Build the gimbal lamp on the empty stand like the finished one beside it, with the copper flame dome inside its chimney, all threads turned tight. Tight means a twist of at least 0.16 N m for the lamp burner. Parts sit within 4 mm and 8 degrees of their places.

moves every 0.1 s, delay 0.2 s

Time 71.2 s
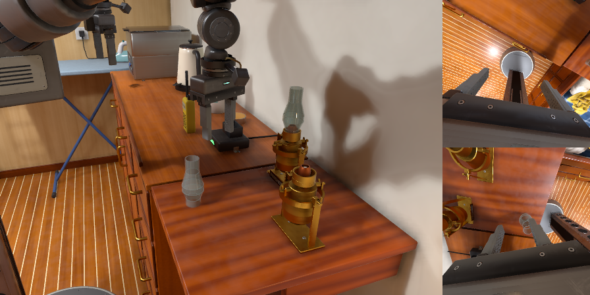C526 R491576423501600500427501432054e497487368 L412553508500600500556500417110e398461564

R484524507
R494519503
R499511500
R499506500
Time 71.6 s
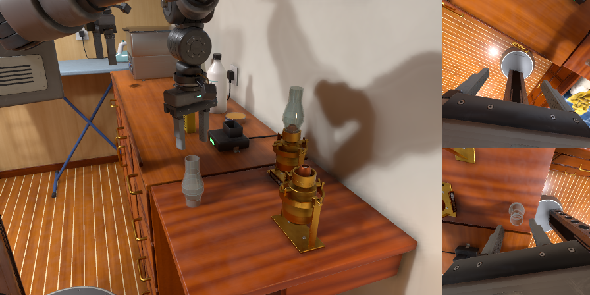C526 R481586428500600500427500432054e501492377 L412553508500600500556500417110e398461564

hold
hold
hold
hold
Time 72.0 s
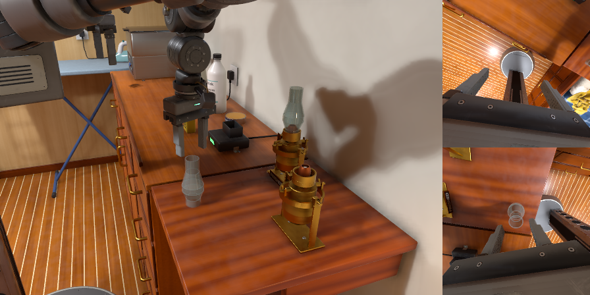C526 R480588428500600500427500432054e501493377 L412553508500600500556500417110e398461564

hold
R500507500
R501515500
R500523500
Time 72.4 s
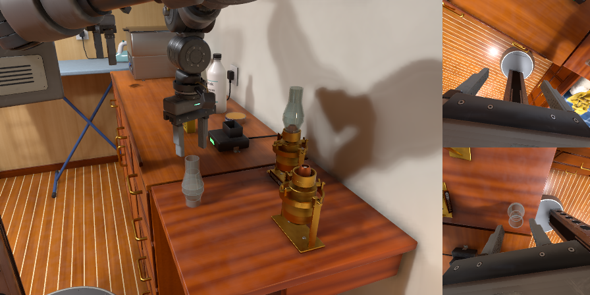C526 R481589428500600500427500432054e501494377 L412553508500600500556500417110e398462564

R501526500
R500523500
R500516500
R500508500
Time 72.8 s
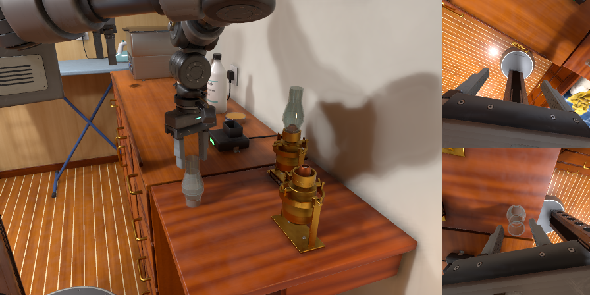C526 R481598428500600500427500432054e503501379 L412553508500600500556500417110e398462564

hold
hold
R499500500500500500477
hold
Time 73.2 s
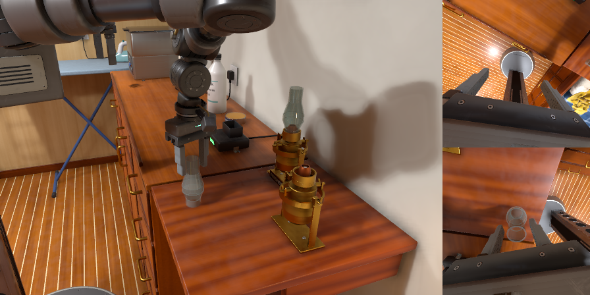C526 R481600428500600500427500432054e503502379 L411553508500600500556500417110e398461564

hold
hold
hold
hold
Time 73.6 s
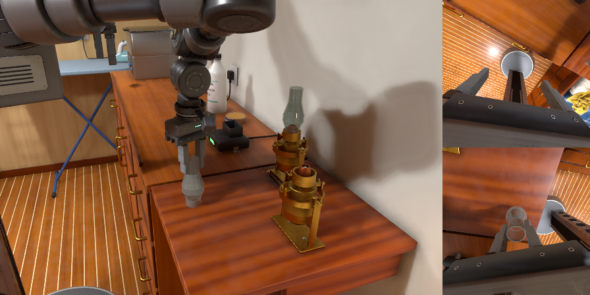C526 R481600428500600500427500432034e503502380 L412553508500600500556500417110e398462564

R500491500500500500496
R501481500
R506467498
R512459495
R522454490e485472470
R531455485e482476467
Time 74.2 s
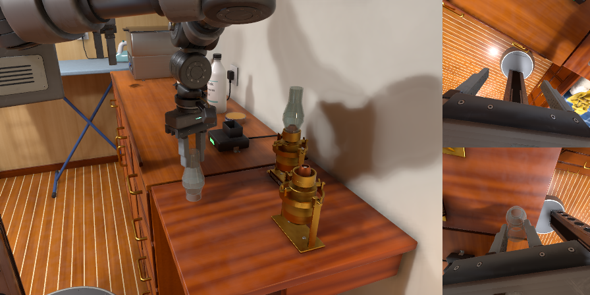C526 R482591427500600500427500432034e501495375 L412554508500600500556500417110e398462564

R539458482e482482467
R543461481e483483473
R545465480e485483481
R547467480e488484487
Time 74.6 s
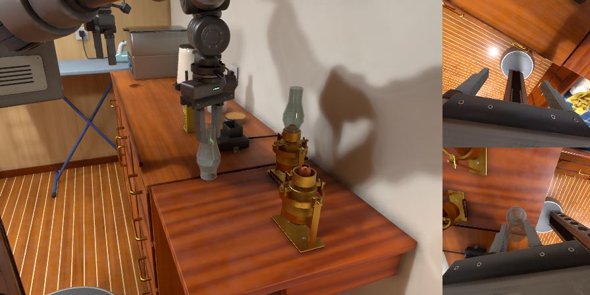C526 R497572420500600500427500432034e494487362 L412553507500600500556500417110e398461564

R547468479e489481492
R548468479e492481499
R549470479e494479505
R549471479e497478512
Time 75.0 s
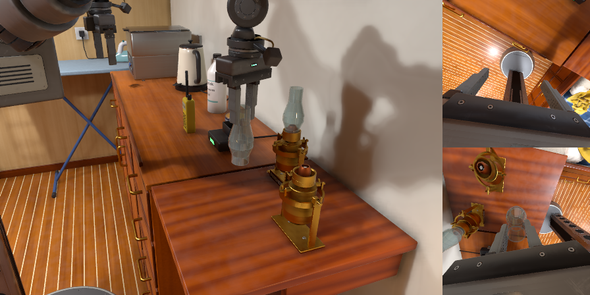C526 R515560412499600501427500432034e489481358 L412554508500600500556500417110e398462564

R548476479e500481516
R543483481e503488517
R534496485
R524507490
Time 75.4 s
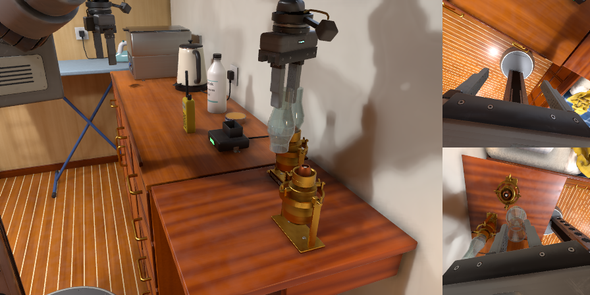C526 R533550404499600501427500432034e489474363 L412554508500600500556500417110e398462564

R513514494
R505514498
R500510500
R499506501
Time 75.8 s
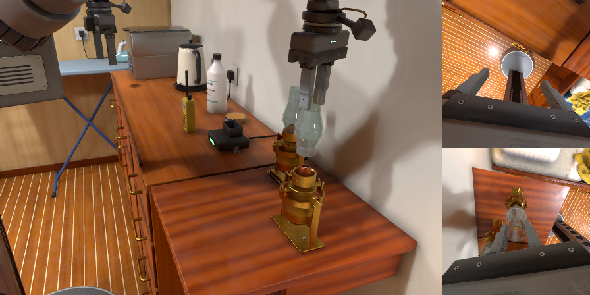C526 R540553401500600500427500432034e491476366 L412553508500600500556500417110e398461564

hold
R500501500
hold
hold
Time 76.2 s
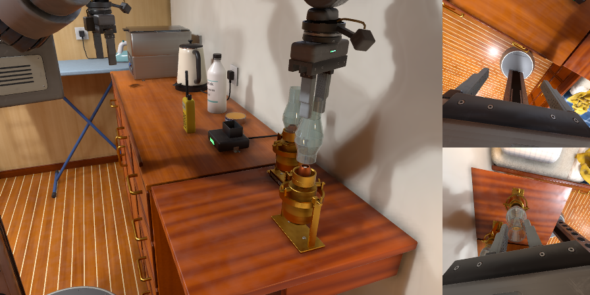C526 R540556402500600500427500432034e491477366 L412553508500600500556500417110e398461564

R499506500
R499512500
R499516500
R500515500
R499513500
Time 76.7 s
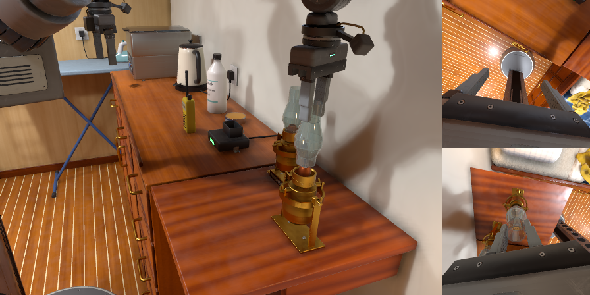C526 R540559402500600500427500432034e492479365 L412553508500600500556500417110e398462564

R499511500
R499509500
R499508499
hold
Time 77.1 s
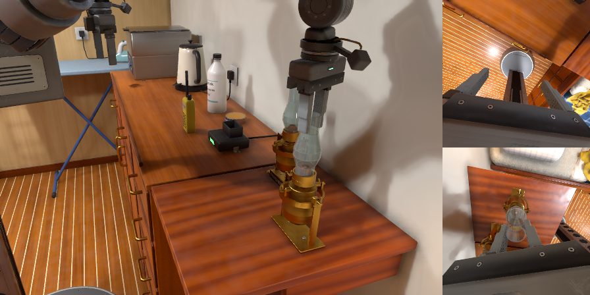C526 R539564401500600500427500432034e493481364 L412553508500600500556500417110e398462564

R499502500
hold
hold
R499501500500500501525
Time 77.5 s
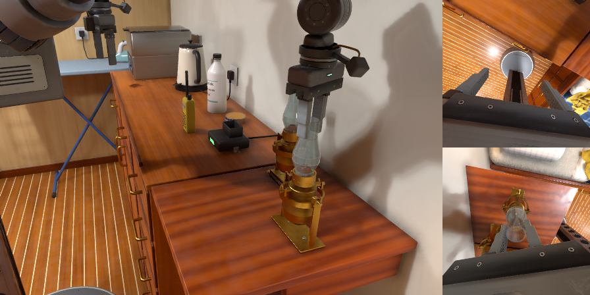C526 R539565401500600500427500432034e493482364 L412553508500600500556500417110e398461564

hold
hold
R500500500
hold
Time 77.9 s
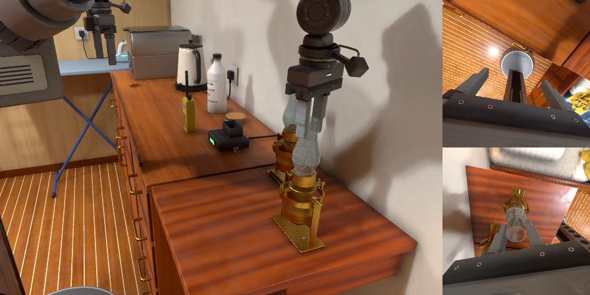C526 R539566401500600500427500432052e493482364 L412553508500600500556500417110e398462564

hold
R500495500
R500486500
R499475500500500499540e495486501
R498466501500500499540e493481502
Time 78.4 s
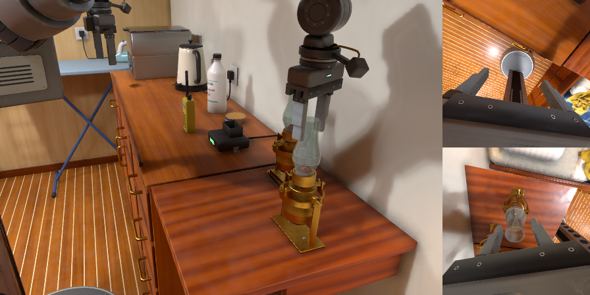C526 R539565401500600500427500432059e493481364 L412553508500600500556500417110e398462564

R491465500500500500540e491482498
R481470501500500500540e489486491
R468481500500500500533e486492481
R455490500e482494474
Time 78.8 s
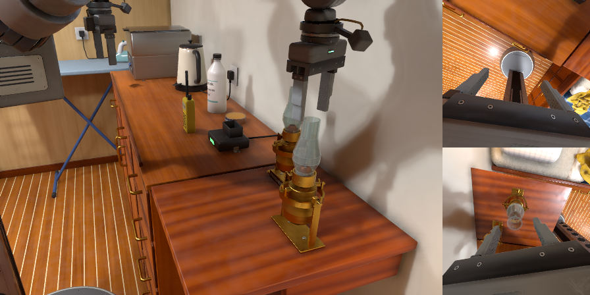C526 R537552401500600500427500432084e489474363 L412553508500600500556500417110e398462564

R449496500e481497472
R449498500e482498475
R458498500e487500482
R470499501e491499489
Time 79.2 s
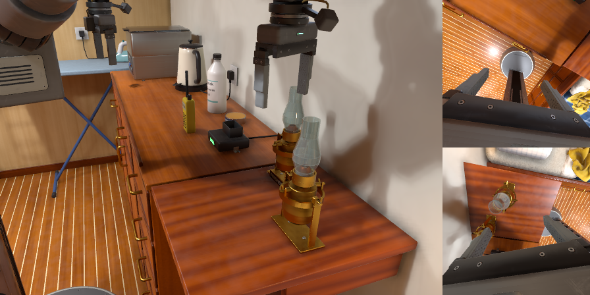C526 R520549402501600500427501432110e482473353 L412553507500600500556500417110e398462564

R483500501
R492501501
R497500500
hold
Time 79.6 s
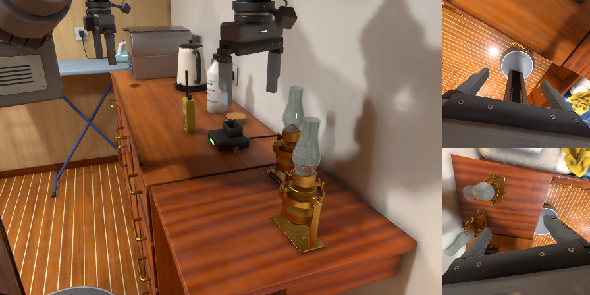C526 R510548402501600500427501432110e479473349 L411553508500600500556500417110e398462564

hold
hold
hold
hold
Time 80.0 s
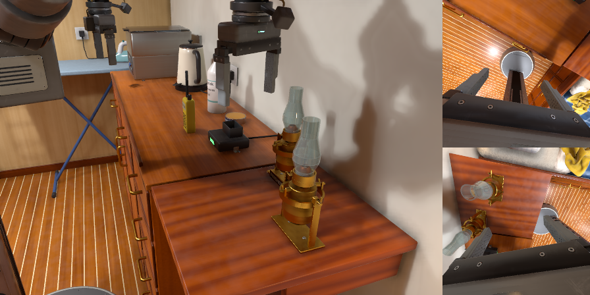C526 R509548402500600500427500432110e479473349 L412553508500600500556500417110e398462564

hold
hold
hold
hold
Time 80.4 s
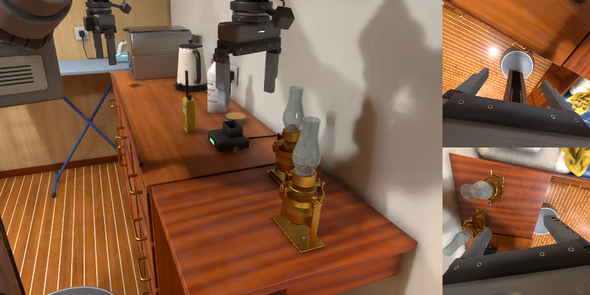C526 R509548402500600500427500432110e479473349 L412553508500600500556500417110e398462564

hold
hold
hold
hold
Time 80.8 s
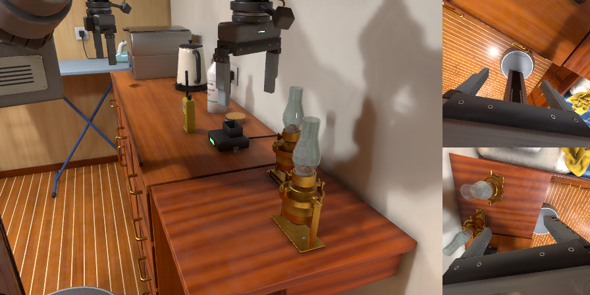C526 R509548402500600500427500432110e479473349 L412553508500600500556500417110e398462564

done
